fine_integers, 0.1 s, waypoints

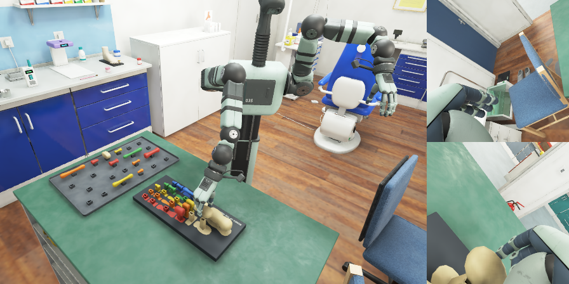R 633 -248 116, 0 -2 -100, 77 -64 1, 22, tips 14 15 104, 14 61 105, 5 38 53, -9 37 47. L 436 354 428, 0 0 -100, -100 0 0, 81, tips 13 10 103, 18 -89 104, 3 -89 105, -11 -90 102. Base. Camera 1260 -281 796, -84 7 -54, 5 100 5
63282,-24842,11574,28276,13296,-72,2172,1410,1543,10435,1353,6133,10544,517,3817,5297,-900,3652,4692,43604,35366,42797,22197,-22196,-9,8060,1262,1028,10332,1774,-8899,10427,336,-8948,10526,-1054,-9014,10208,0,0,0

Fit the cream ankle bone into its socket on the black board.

63490,-24845,10998,28180,13337,-13,666,1593,3641,9930,1502,4202,10001,518,3727,5290,-901,3563,4687,43588,35333,42813,22205,-22202,-3,8060,1262,1028,10332,1774,-8899,10427,336,-8948,10526,-1054,-9014,10208,-14,0,8
